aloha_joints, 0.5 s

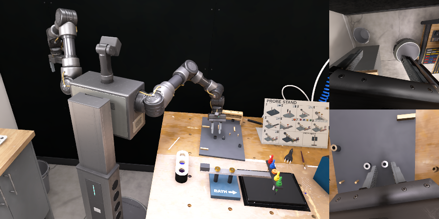R joints 102 4 129 86 42 33 153, 461 -532 62, -31 -13 -94, -39 92 0, 37. L joints 159 10 118 116 19 44 131, 308 576 344, 0 0 -100, 0 -100 0, 110. Torso joints 781. Base. Camera -1000 -755 1083, 79 32 -51, 39 -92 2
[2.782, 0.180, 2.057, 2.019, 0.329, 0.768, 2.295, 1.00, 1.780, 0.071, 2.249, 1.494, 0.731, 0.572, 2.666, 0.34, 0.781, 0.000, 0.000, 0.000]

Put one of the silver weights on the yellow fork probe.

[2.782, 0.181, 2.056, 2.019, 0.329, 0.768, 2.295, 1.00, 1.719, 0.086, 2.268, 1.491, 0.713, 0.513, 2.662, 0.34, 0.781, 0.000, 0.000, 0.000]
